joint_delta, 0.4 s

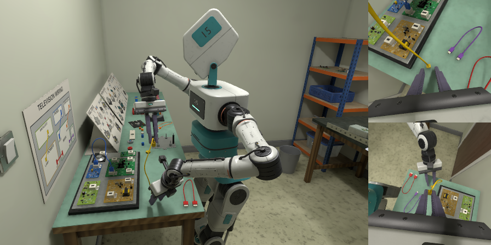R joints 122 3 -101 86 128 -62 -15, 394 153 1118, -1 40 -92, 100 2 0, 13. L joints 81 78 -102 119 97 -45 -35, 405 237 880, 20 -49 -85, -92 -38 0, 34. Torso joints 387. Base. Camera 565 1054 1565, -30 -88 -37, -95 31 2

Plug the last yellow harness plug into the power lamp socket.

R500500500500500501500487 L525476465497483518530500 B500500500
